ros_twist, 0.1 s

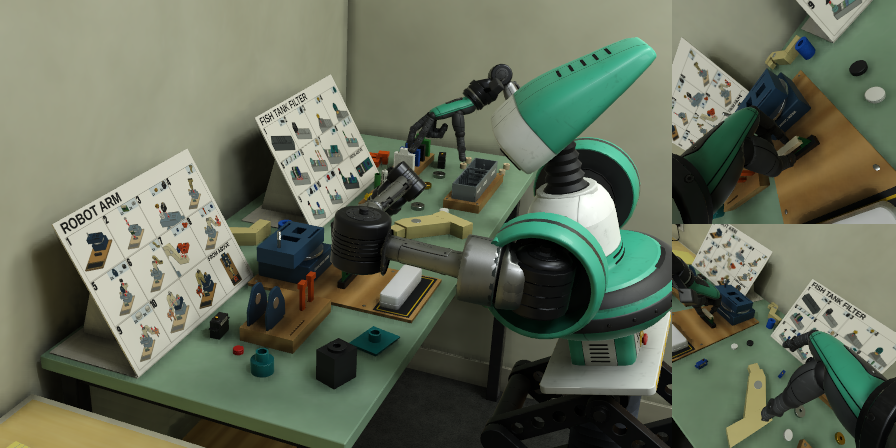R 449 -414 199, 6 30 -95, 93 34 17, 96, tips 15 -12 123, 24 103 125, 6 106 126, -10 40 66, -21 39 60. L 524 -78 55, 4 19 -98, -100 3 -3, 9, tips 15 -30 125, 15 -63 126, 7 -45 66, -10 -41 59, -22 -41 53. Base. Camera -121 1502 910, 36 -84 -41, -92 -40 2

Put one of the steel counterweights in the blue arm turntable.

right_twist: {linear: {x: 0.000, y: 0.000, z: 0.000}, angular: {x: 0.00, y: 0.00, z: 0.00}}
right_gripper: {position: 0.096}
right_thumb: {thumb_x: 0.000, thumb_y: 0.000, thumb_z: 0.000}
right_index: {index_x: 0.000, index_y: 0.000, index_z: 0.000}
right_middle: {middle_x: 0.000, middle_y: 0.000, middle_z: 0.000}
right_ring: {ring_x: 0.000, ring_y: 0.000, ring_z: 0.000}
right_little: {little_x: 0.000, little_y: 0.000, little_z: 0.000}
left_twist: {linear: {x: 0.000, y: 0.000, z: 0.000}, angular: {x: 0.00, y: 0.00, z: 0.00}}
left_gripper: {position: 0.010}
left_thumb: {thumb_x: 0.000, thumb_y: 0.000, thumb_z: 0.000}
left_index: {index_x: 0.000, index_y: 0.000, index_z: 0.000}
left_middle: {middle_x: 0.000, middle_y: 0.002, middle_z: 0.016}
left_ring: {ring_x: 0.000, ring_y: 0.000, ring_z: 0.000}
left_little: {little_x: -0.001, little_y: 0.005, little_z: 0.012}
cmd_vel: {linear: {x: 0.000, y: 0.000}, angular: {z: 0.00}}
